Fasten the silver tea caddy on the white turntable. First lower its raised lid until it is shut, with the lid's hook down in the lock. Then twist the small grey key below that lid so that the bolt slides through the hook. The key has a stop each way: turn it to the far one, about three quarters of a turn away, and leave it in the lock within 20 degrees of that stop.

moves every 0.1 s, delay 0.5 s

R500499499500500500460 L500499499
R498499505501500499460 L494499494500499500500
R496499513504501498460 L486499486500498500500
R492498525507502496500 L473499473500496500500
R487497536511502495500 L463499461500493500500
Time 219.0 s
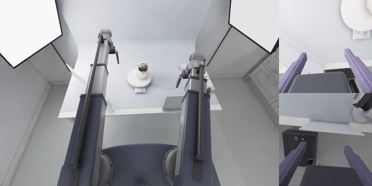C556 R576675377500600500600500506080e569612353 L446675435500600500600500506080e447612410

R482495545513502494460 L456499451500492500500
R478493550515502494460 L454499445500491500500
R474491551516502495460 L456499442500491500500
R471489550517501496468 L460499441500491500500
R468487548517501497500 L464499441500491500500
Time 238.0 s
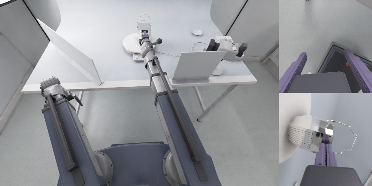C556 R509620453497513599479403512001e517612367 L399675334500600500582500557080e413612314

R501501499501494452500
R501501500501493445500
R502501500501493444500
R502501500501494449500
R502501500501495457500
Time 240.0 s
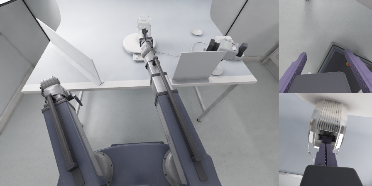C556 R508621453496513599401511494001e517612366 L399675334500600500582500557080e413612313

R501500491500501500504
R502500482
R501499474500500500500
R502499468
R501499467
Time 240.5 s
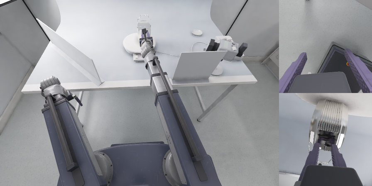C556 R509620453496513599401511495028e517612366 L399675334500600500582500557080e413612313

R501500473
R501500480
R501500490
hold
R500499500
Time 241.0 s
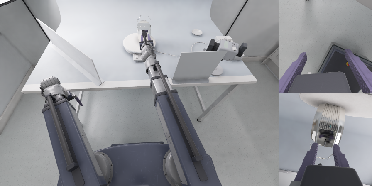C556 R509621443496513599401511495032e517612357 L399675334500600500582500557080e413612313

hold
hold
hold
hold
hold
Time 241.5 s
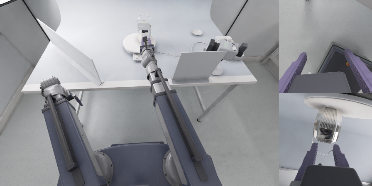C556 R510621434497514599401511495032e518612348 L399675334500600500582500557080e413612313

hold
hold
hold
hold
hold
